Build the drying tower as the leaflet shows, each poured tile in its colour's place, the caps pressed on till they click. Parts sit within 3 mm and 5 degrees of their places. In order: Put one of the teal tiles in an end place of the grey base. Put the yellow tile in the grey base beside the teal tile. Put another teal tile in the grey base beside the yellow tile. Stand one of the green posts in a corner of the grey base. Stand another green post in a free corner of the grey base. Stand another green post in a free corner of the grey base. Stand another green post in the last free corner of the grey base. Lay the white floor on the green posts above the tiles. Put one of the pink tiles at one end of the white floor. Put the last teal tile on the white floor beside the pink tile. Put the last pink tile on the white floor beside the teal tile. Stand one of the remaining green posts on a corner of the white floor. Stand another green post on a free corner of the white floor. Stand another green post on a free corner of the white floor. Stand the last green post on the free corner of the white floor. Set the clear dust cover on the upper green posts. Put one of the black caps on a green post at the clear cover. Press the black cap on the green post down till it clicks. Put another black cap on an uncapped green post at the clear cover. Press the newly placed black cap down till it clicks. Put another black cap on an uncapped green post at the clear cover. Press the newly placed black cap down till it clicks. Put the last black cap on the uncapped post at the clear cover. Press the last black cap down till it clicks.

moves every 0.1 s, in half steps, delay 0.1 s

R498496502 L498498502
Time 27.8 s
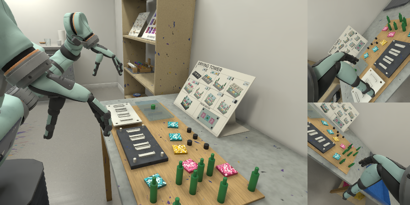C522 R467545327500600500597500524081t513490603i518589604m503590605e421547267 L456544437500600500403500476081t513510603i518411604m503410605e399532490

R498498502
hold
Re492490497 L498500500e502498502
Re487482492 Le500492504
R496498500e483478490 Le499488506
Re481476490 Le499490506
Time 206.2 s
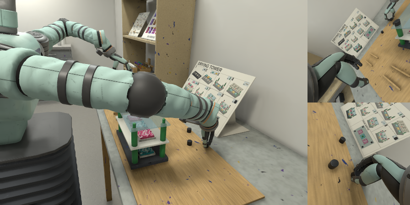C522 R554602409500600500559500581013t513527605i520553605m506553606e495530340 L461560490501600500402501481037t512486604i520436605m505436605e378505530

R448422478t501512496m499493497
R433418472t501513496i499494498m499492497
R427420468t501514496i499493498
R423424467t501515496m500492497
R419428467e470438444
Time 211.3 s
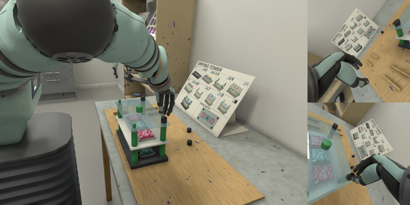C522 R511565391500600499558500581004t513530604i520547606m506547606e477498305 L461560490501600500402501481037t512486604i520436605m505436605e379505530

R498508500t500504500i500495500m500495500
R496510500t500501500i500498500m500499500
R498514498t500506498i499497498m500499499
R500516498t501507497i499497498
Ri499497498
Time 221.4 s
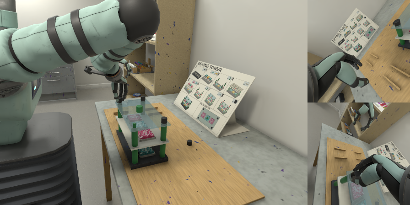C522 R468569432497600501544500590012t513526604i521551605m505550605e491496350 L461560490501600500402501481037t512486604i520436605m505436605e379505530

hold
Rt500510497i498494498m500496498
Rt500503499i499498499m500499499
R498496498t500499500i500501500m500501500
Rt500499500m500501500
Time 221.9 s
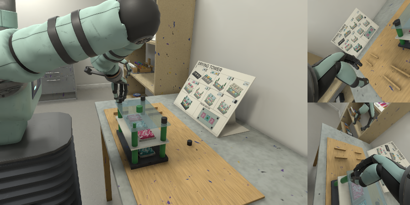C522 R468569432497600501544500590014t513525604i520552605m505551605e491496350 L461560490501600500402501481037t512486604i520436605m505436605e379505530

Rt500499500i500502500m500502500
R498494496t500498500i500502500m500503500
R498490496t500495500i500506500m500506500
R498486498t500496500
R498486498t500498500i500503500
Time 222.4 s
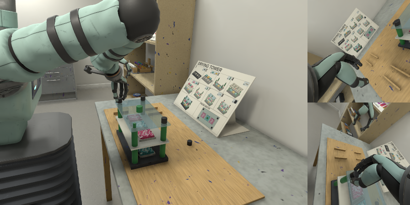C522 R468568432497600501544500590024t513521605i520557606m505557605e490495349 L461560490501600500402501481037t512486604i520436605m505436605e379505530

R498486498
R498486498t500502500i500498500
R500486498t500506500i500494500m500495500
R500488498500498498500e494486501
R498490500498498498500t500505500i500494500m500495500e496486504
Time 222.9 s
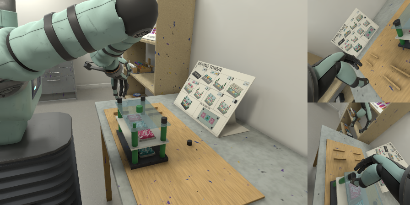C522 R468565432498600501543500590017t513524605i520554606m505555605e489492349 L461560490501600500402501481037t512486604i520436605m505436605e379505530

R498492500498500498500t500504500i500494500m500495500
Rt500504500i500494500m500495500
R500500498498500498500t500504500i500493500m500495500
R500504498t500505500i499493500m500495500
R498508498500500498500t500505500m500495500
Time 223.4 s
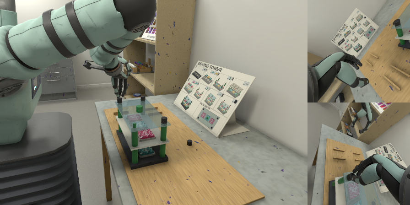C522 R468565433499600500543501590004t513530605i521545606m505548605e489491350 L461560490501600500402501481037t512486604i520436605m505436605e379505530

R498508498t500505500m500495500
R498508498t500505500m500496500
R498514498t500506498i500497499m500498499
R500518498t501511496i499494498m500496498
R502520498t502514494i498491496m500495497
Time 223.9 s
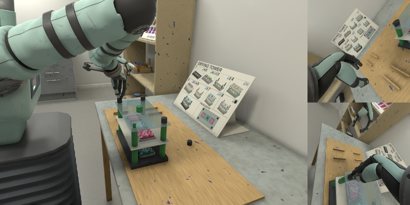C522 R468566433500600500543500590000t511533605i521543606m505542604e489492351 L461560489501600500402501481037t512486604i520436605m505436605e379505530

R502498500t502509497i498493497m500498499
R502498498i498495498m500498499
Rt501508498
Rt502509497m499496498
Rt502510496i498496498
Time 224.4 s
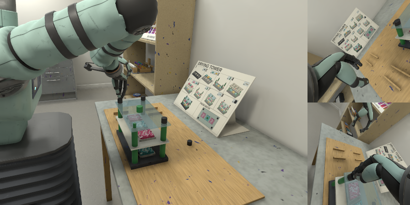C522 R468566433500600500543500590000t512536604i520541605m505542605e489492350 L461560490501600500402501481037t512486604i520436605m505436605e379505530

Rt502511496i498495498m499495498
Rt502511496
R500494498t502511495m500495497
R498488496
R500478496m500495497
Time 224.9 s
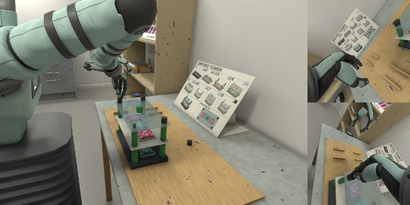C522 R468565433500600500543500590000t512538603i520541605m505542604e489492350 L461560490501600500402501481037t512486604i520436605m505436605e379505530

R502468496t502511496
R525470491500496500500t501506498i499497499m500498499
R554476484500492500500t501494500i501508500m500508500
R577488479500490500500t500483501i502516501m500517501
R592504474500488500500t500481501i500519500m500517501
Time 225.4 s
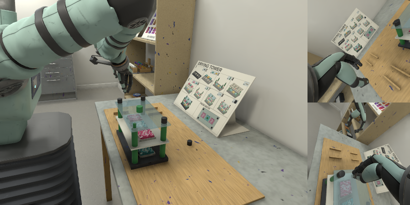C522 R479559430500600500538500592003t513533604i521547605m505549604e488490340 L461560490501600500402501481037t512486604i520436605m505436605e379505530

R595516475502486500500t500485501
R595522475500486498500
R594528474500486498500m500502500
R592534474500486498500
R589538476500486498500
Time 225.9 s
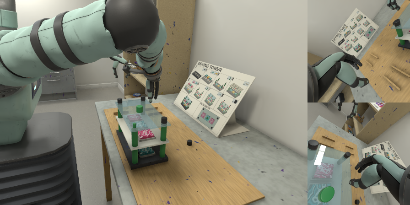C522 R506567423499600500526500597031t513518605i520561605m505561605e491501331 L461560490501600500402501481037t512486604i520436605m505436605e378505530

R587542478500488498500
R585548478500488498500
R581554477500488498500
R575560478500488498500
R569568482500490498500
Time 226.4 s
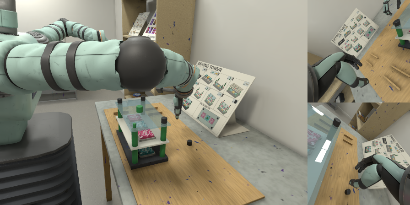C522 R530582418499600500515500599031t513518605i520561605m505561605e494519333 L461560490501600500402501481037t512486604i520436605m505436605e378505530

R554574486500492496500
R539578490500494496500e502562534
R523566495500496498500
R506544499
R498522498
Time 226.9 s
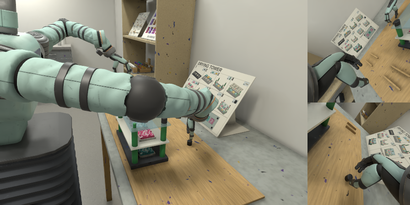C522 R540600415499600501510499599031t513518605i520561605m505561605e494534339 L461560490501600500402501481037t512486604i520436605m505436605e378505530

R496506498
R498498500
hold
hold
R498510500
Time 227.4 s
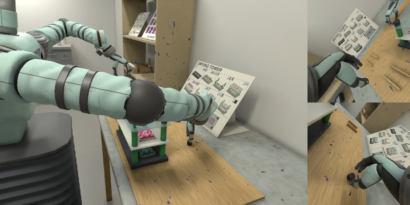C522 R540602416500600501510499600031t513518605i520561605m505561605e494535339 L461560490501600500402501481037t512486604i520436605m505436605e378505530

R498526500498500500500t500502500i500499500m500499500
R496524500t500506500i500495500m500495500
R496512500
R498502498500500498500t500505500i500495500m500495500
R498498498t500504500i500494500m500495500
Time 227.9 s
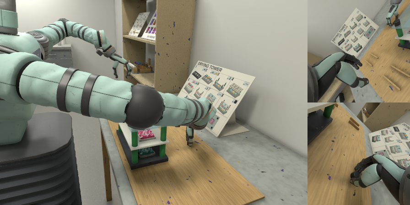C522 R540607416500600500510500600021t513523605i520556605m505556605e494538341 L461560490501600500402501481037t512486604i520436605m505436605e378505530

Rt500504500i500495500m500495500
Rt500505500i500494500m500495500
Rt500500499i500494500
Rt500505499i499498499m500498499
Rt501511497i499496498m500496498
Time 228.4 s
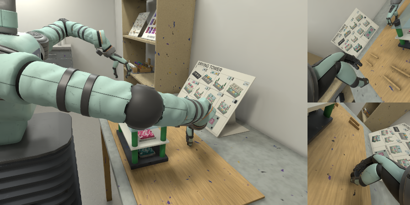C522 R540607416500600500510500600014t513524605i520551606m505552606e494538341 L461560490501600500402501481037t512486604i520436605m505436605e378505530

R496486498t502516495i499495497m500495497
R496468498
R494444495i499493498m499493497
R491424495t501513496
R485410490i498492498e503442476
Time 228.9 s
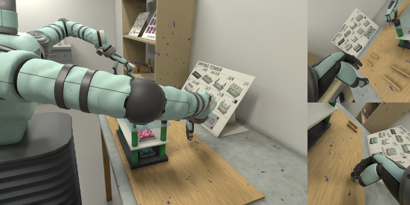C522 R538593415501600500510500599012t513528604i521552605m505552605e494531337 L461560490501600500402501481037t512486604i520436605m505436605e378505530

R478406485e499434472
R466408478
R457412473
R448420466
R440430461
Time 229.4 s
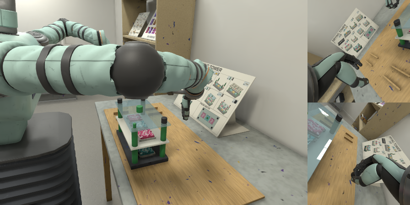C522 R529572409501600500510500599012t513527604i520551606m505551605e491514324 L461560490501600500402501481037t512486604i520436605m505436605e378505530

R433440456
R425452451
R419464450
R417474448e456472441
R418484446500498504500e452476440
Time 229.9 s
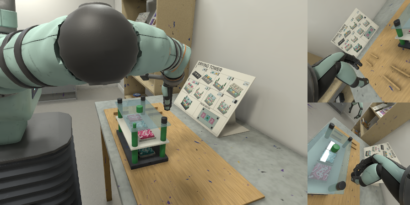C522 R507560394501600500510500599012t513527604i520551606m505551605e480504306 L461560489501600500402501481037t512486604i520436605m505436605e378505530

R416494446
R417504448
R425514453500500502500
R446520466
R468522480
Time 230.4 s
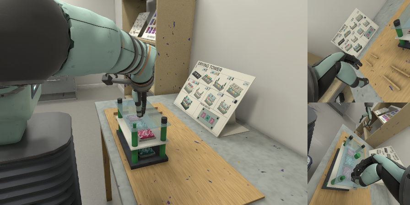C522 R489563383501600500510500600012t513527604i520551606m505551605e467502292 L461560489501600500402501481037t512486604i520436605m505436605e379505530

R485516492
R494506497
hold
hold
hold
hold
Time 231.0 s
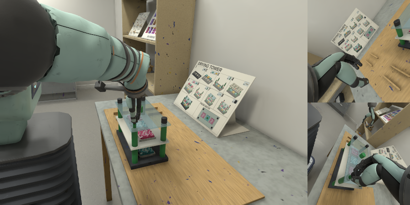C522 R487565382500600500510500600012t513527604i520551606m505551605e466503291 L461560489501600500402501481037t512486604i520436605m505436605e379505530

hold
hold
hold
R498498502
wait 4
R496500498502500496500i498491497
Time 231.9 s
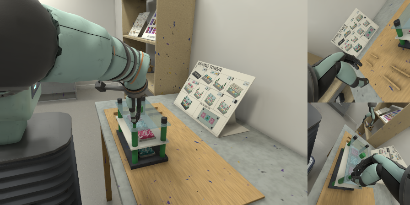C522 R487565382500600500510500600012t513527604i520551606m505551605e467503291 L461560489501600500402501481037t512486604i520436605m505436605e379505530

R496504496
R496508498502500498500
R498508500
R498508500
R498508500
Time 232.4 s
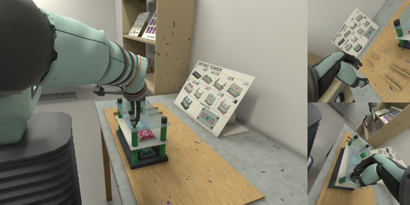C522 R487567382502600502510498600012t512527604i520551605m505551605e466503291 L461560489501600500402501481037t512486604i520436605m505436605e379505530

R498508500
R498506500
hold
hold
hold
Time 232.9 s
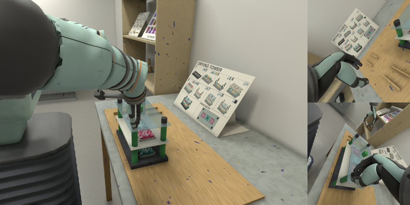C522 R487570382502600501510498600012t512527604i520551605m505551605e467504291 L461560489501600500402501481037t512486604i520436605m505436605e379505530

Rt501507498i499496499m500497499
R498496500t500501500i500499500m500499500
Rt500499500i500501500m500501500
Rt500499500i500502500m500502500
R498494500t500498500i500502500m500503500
R498492498t500498500i500503500m500503500
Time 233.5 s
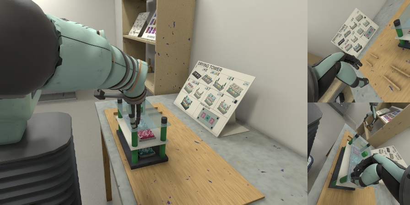C522 R487569382502600501510498600016t512525605i520553606m504553605e467504291 L461560489501600500402501481037t512486604i520436605m505436605e379505530

R498488498t501495500i500505500m500505500
R498486500t501497500
R498486500m501502500
R498486500m501501500
R498486500t500505500i500495500m501496500
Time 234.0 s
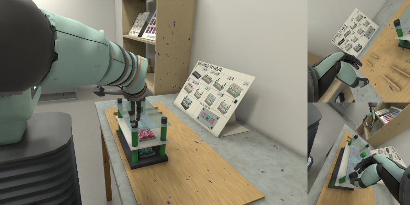C522 R487566382502600501510498600025t513521605i520558606m505558605e466503291 L461560489501600500402501481037t512486604i520436605m505436605e379505530

R498488500t500506500i500493500m500495500
R500490500498500500500i500493500m500495500
R500492502t500505500i500493500m500494500
R500494502500502502500t500505500i500493500m500495500
R500498502500502502500t500505500i500493499m500494500
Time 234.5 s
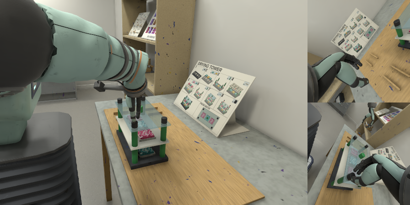C522 R488564382501600501510499599009t513528605i520549606m505550606e466502291 L461560490501600500402501481037t512486604i520436605m505436605e379505530

R500500502498500502500t500505500i500493499m500494500
R498504500t500505500m500494500
R498508500t500505500m500495500
R498510500t500503499m500498499
R498510498t500508497i499496499m500496498
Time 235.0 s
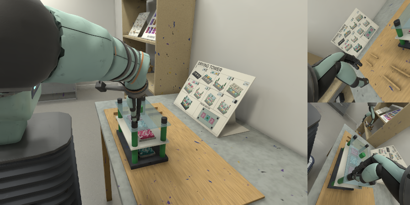C522 R488566383500600500510500599000t513534605i521543605m505543606e467503292 L461560489501600500402501481037t512486604i520436605m505436605e379505530

R498514498t501512495i498493498m499494497
R500518498t501514495i497493497
Rt500508497i498495498m500497499
R502498500t501506498m500499499
Rt501506498
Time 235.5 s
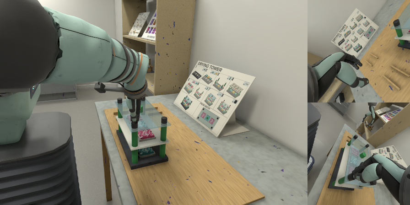C522 R487566382500600499510501599000t512536604i520542606m505541605e468503292 L461560489501600500402501481037t512486604i520436605m505436605e379505530

R500500498i499496499
Rt501507498m500497499
Rt501508497i498496498
Rt501509497i498495498m500496498
Rt500505498i499495498m500498499
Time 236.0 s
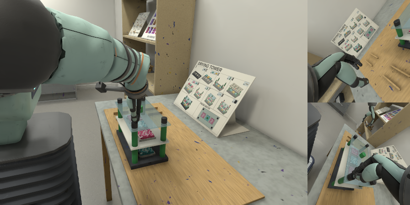C522 R488566382500600500510500599000t513537604i520542606m505542605e467503292 L461560489501600500402501481037t512486604i520436605m505436605e379505530

R500494500
R498486498
R498474496t500506498i498496499m499497499
R501464490i498497499
R510452469t500497500i500505501m500506501
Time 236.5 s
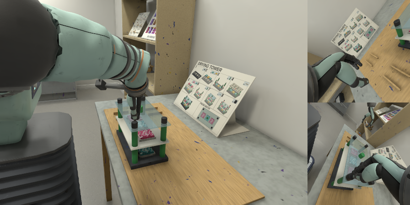C522 R488562382500600500510500599000t513536604i520542605m505541605e465502290 L462560489501600500402501481037t512486604i520436605m505436605e379505530

R518446448t500480502i501521502m501522502
R522450434t500469501i501530501m500529501
R524458430t500471500i500525499m500528499
R520470446i499517498
R512482465m500508499
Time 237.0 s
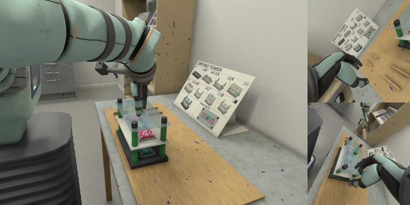C522 R494550367500600500510500599050t513508605i521569606m505571606e452499283 L461560489501600500402501481037t512486604i520436605m505436605e379505530

R506492483
R500496496
hold
hold
hold
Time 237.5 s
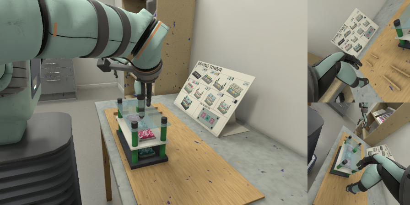C522 R495549363500600500510500599060t513503604i520575605m505576605e451499282 L461560489501600500402501481037t512486604i520436605m505436605e379505530

hold
hold
hold
hold
hold
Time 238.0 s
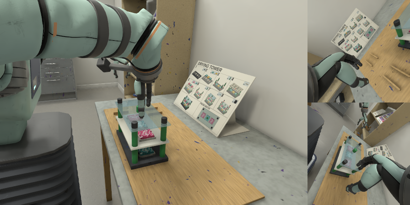C522 R495549363500600500510500599060t513503604i520575605m505576605e451499282 L461560489501600500402501481037t512486604i520436605m505436605e379505530

hold
hold
hold
hold
hold
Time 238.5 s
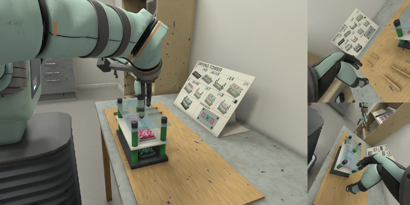C522 R495549364500600500510500599060t513503604i520575605m505576605e451499282 L461560489501600500402501481037t512486604i520436605m505436605e379505530

done
